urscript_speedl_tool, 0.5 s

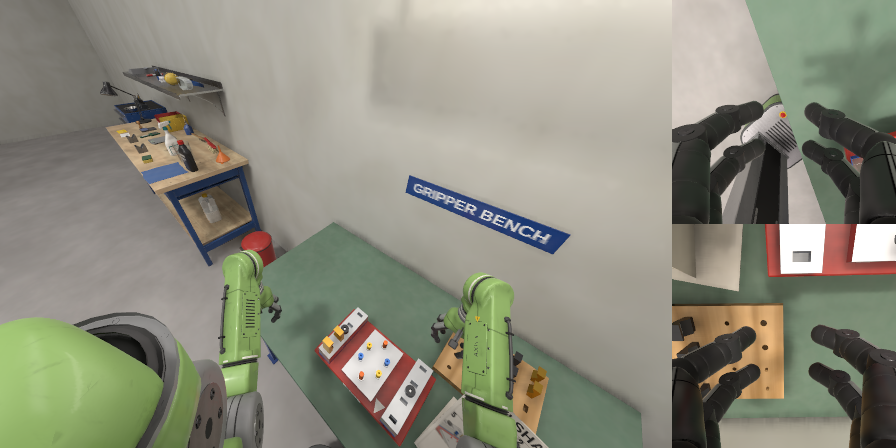R 336 693 281, 0 100 0, -72 0 69, 44, tips 19 -30 147, 18 30 146, -18 30 147, -18 -30 147. L -234 696 358, 0 100 0, 90 0 44, 33, tips 18 24 147, 18 -25 147, -18 -25 147, -18 25 146. Base. Camera 904, 0 64 77, 100 0 0

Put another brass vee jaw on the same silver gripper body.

speedl(in_tool([0.012, 0.001, -0.006, 0.00, -0.01, 0.00]), a=5) # right
rq_move(166) # right
set_thumb([0.000, 0.000, 0.000]) # right
set_index([0.000, 0.000, 0.000]) # right
set_middle([0.000, 0.000, 0.000]) # right
set_ring([0.000, 0.000, 0.000]) # right
speedl(in_tool([-0.004, -0.012, -0.002, -0.01, 0.00, 0.00]), a=5) # left
rq_move(190) # left
set_thumb([0.000, 0.000, 0.000]) # left
set_index([0.000, 0.000, 0.000]) # left
set_middle([0.000, 0.000, 0.000]) # left
set_ring([0.000, 0.000, 0.000]) # left
set_base([0.032, -0.022, 0.001])
